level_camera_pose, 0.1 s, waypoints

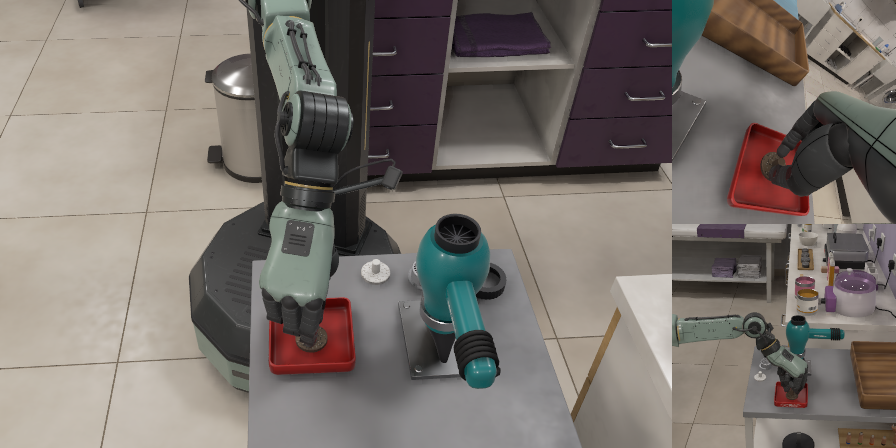R -29 711 565, 0 100 0, -23 0 -97, 7, tips 19 37 149, 21 72 150, 8 54 79, -14 50 70. Base. Camera 747, 0 68 73, 100 0 0
R493678391500600500477500403007t500500500i500500500m500500500r500500500 B500500500

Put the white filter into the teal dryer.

R493678391500600500477500403014t500497499i499505499m500500505r500498507
